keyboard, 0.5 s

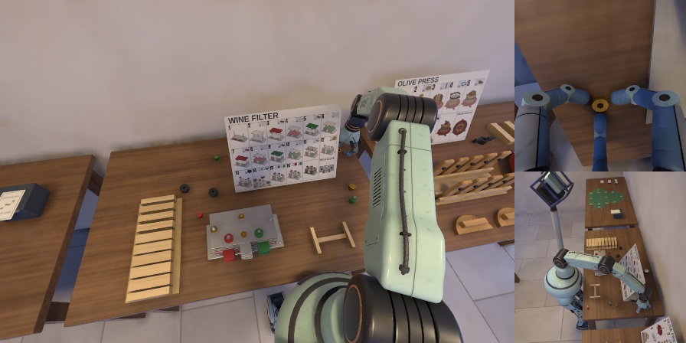R 371 753 617, -5 100 -1, -87 -4 50, 34, tips 0 -25 133, 22 13 132, -22 12 132. Base. Head -10 56. Camera 754, 0 83 56, 100 0 0

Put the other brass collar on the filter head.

> x15 thumb 0 8 0 index -7 -5 0 middle 8 -4 0
